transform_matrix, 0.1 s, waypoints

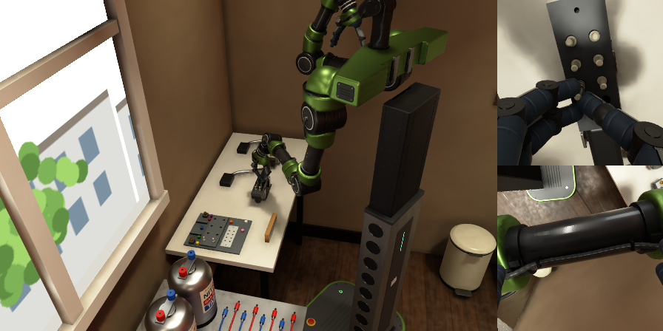R 276 -197 1626, 0 0 -100, 100 0 0, 126, tips 0 -75 146, 12 74 147, -12 74 147. L 551 55 967, -8 4 -100, 98 20 -7, 0, tips 0 6 145, 12 -8 147, -12 -4 145. Base. Camera -663 1274 2261, 60 -56 -58, -71 -70 -5
right matrix: 0.000 1.000 -0.004 0.276 1.000 0.000 0.000 -0.197 0.000 -0.004 -1.000 1.626; gripper: 0.126; thumb: 0.000 -0.075 0.146; index: 0.012 0.074 0.147; middle: -0.012 0.074 0.147
left matrix: -0.198 0.977 -0.078 0.551 0.979 0.202 0.041 0.055 0.056 -0.068 -0.996 0.967; gripper: 0.000; thumb: 0.000 0.006 0.145; index: 0.012 -0.008 0.147; middle: -0.012 -0.004 0.145
base: 0.000 0.000 0.000

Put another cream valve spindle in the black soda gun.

right matrix: 0.001 1.000 -0.003 0.276 1.000 -0.001 0.000 -0.197 0.000 -0.003 -1.000 1.626
left matrix: -0.198 0.977 -0.078 0.552 0.979 0.201 0.041 0.054 0.056 -0.068 -0.996 0.961; thumb: 0.000 0.000 0.142; index: 0.012 0.000 0.143; middle: -0.012 -0.002 0.145
base: 0.000 0.000 -0.001
